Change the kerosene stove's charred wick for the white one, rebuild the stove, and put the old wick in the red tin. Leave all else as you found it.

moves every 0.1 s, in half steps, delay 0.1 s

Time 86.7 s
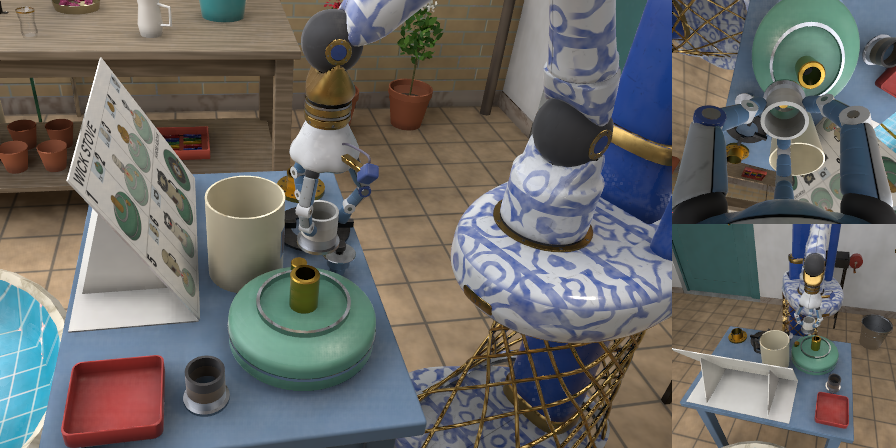C534 R502623438500600501401500488045t500469646i528516646m474515645e570516454

R481518451
R491530480
R497524497i483486492m515491494
hold
hold
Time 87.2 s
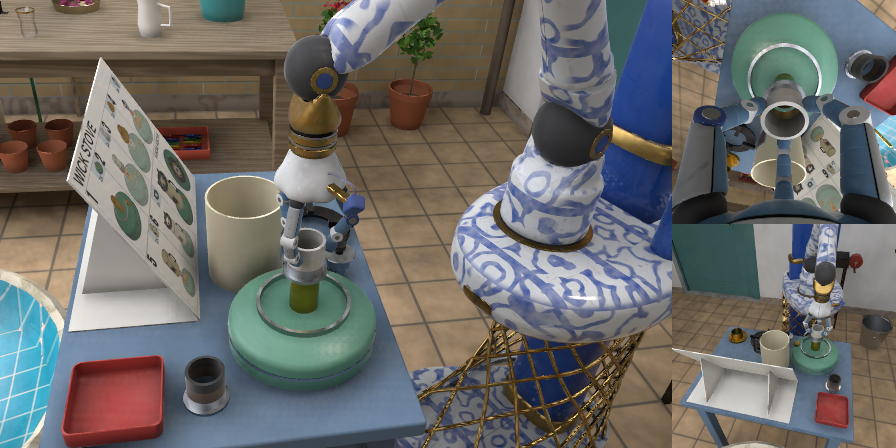C534 R498627429500600500401500488045t500469646i528516646m474515645e563519448

hold
R501504502
R501508502
R499512503
R498512501
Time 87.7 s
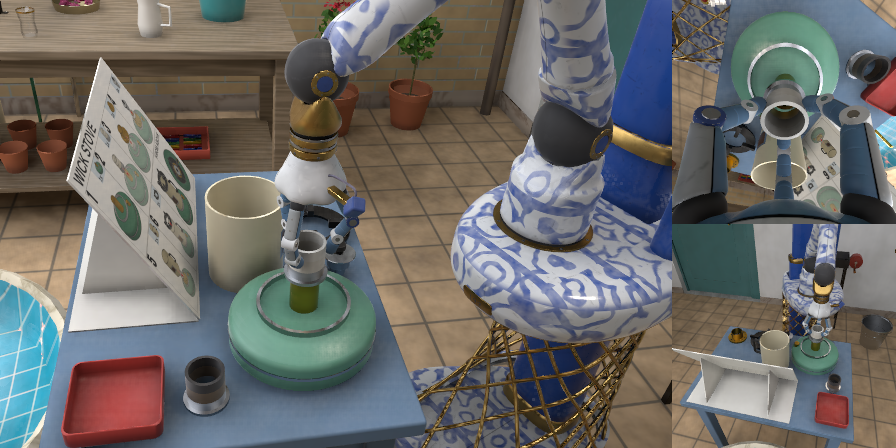C534 R498629429500600500401500488045t500469646i528515646m474515645e563519448

R500508500
hold
hold
hold
R500518500
R500536500
